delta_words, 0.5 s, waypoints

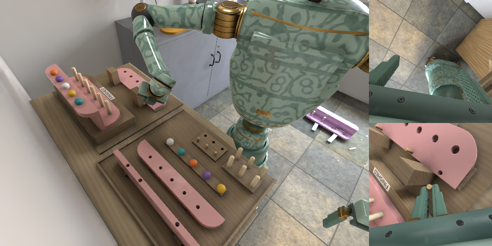R -139 552 639, -40 78 48, 90 43 6, 9. L 453 527 120, 0 100 0, -91 0 42, 110. Base. Camera 638, 3 74 68, 100 -5 0

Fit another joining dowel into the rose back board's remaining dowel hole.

R right 4 up 1 away 16 tipaway 12 ccw 15 tipright 10 close 8 L right 0 B500500500
